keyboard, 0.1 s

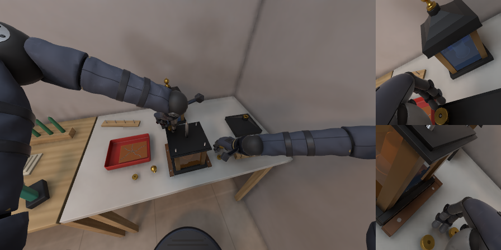R 163 550 347, 0 100 0, -45 0 89, 37, tips 14 21 125, 23 72 126, 6 73 125, -10 41 65, -21 39 59. L -77 409 400, 1 100 1, 53 0 -85, 31, tips 15 -24 124, 24 -70 126, 6 -70 125, -10 -40 66, -21 -40 59. Base. Head 0 45. Camera 590, 0 70 71, 100 0 0

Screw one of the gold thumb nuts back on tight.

R> x1 L> q11
